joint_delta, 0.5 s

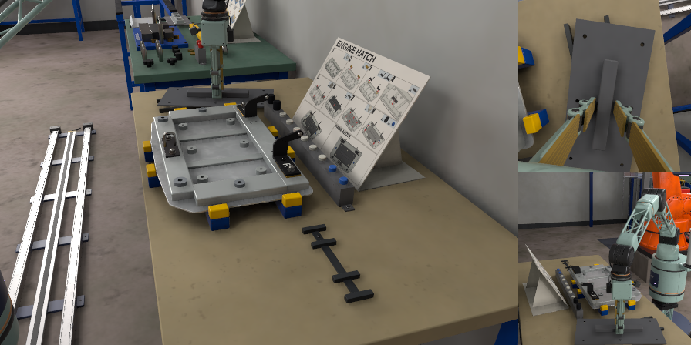R joints -43 57 62 0 62 62, 760 684 46, -1 0 -100, 32 95 0, 48. Torso joints 22. Camera 468 -841 558, 24 84 -48, 96 -28 0

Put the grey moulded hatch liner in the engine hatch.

R500499503501497499475
